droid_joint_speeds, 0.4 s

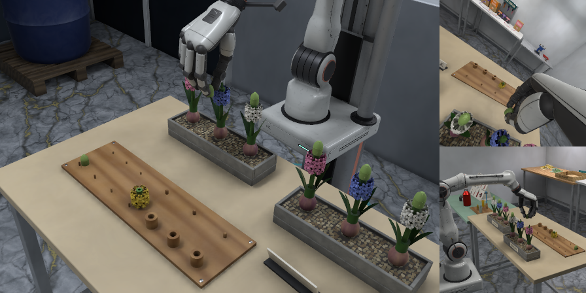R joints -7 -15 108 -21 58 -6, 555 60 237, 1 -1 -100, 100 -1 1, 8, tips 21 51 176, 30 84 179, 6 76 178, -18 75 173, -40 77 155. Torso joints 339. Base. Camera 1207 818 764, -55 -60 -58, -75 66 3

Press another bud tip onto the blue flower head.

[0.30, -0.27, 0.10, 0.32, 0.19, -0.68, 1.00, 0.000, 0.000, 0.000, 0.000, 0.000, 0.000, 0.000, 0.000, 0.000, 0.000, 0.000, 0.000, 0.000, 0.000, 0.000, 0.000, 0.000, 0.000, 0.000]
